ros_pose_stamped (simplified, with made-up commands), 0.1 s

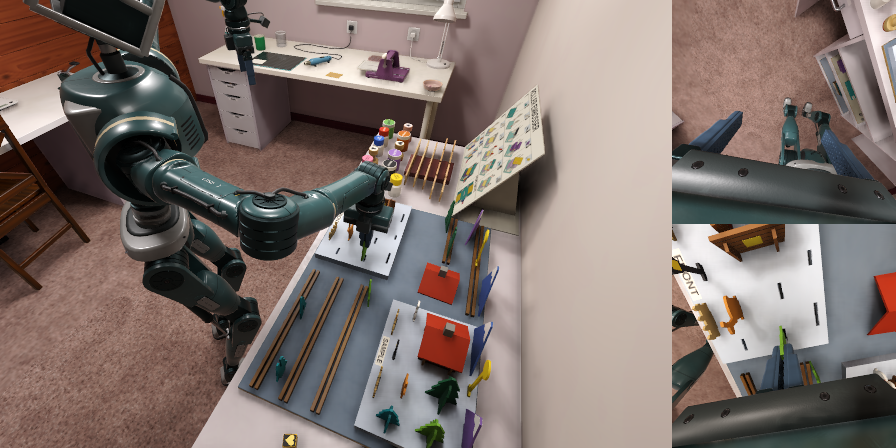R 465 -358 961, 0 0 -100, 71 -71 0, 3. L 338 244 1201, 0 0 -100, 0 -100 0, 110. Base. Camera 161 -849 1601, 29 64 -71, 91 -40 0
right_pose: {position: {x: 0.4654, y: -0.3580, z: 0.9609}, orientation: {x: -0.924, y: -0.383, z: -0.001, w: 0.000}}
right_gripper: {position: 0.0031}
left_pose: {position: {x: 0.3382, y: 0.2436, z: 1.2009}, orientation: {x: -1.000, y: 0.000, z: 0.000, w: 0.000}}
left_gripper: {position: 0.1100}
base: {forward: 0.0000, left: 0.0000, turn_left: 0.000}

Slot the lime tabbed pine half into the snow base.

right_pose: {position: {x: 0.4651, y: -0.3594, z: 0.9609}, orientation: {x: -0.924, y: -0.383, z: -0.001, w: 0.000}}
right_gripper: {position: 0.0000}
base: {forward: -0.0001, left: -0.0001, turn_left: 0.000}
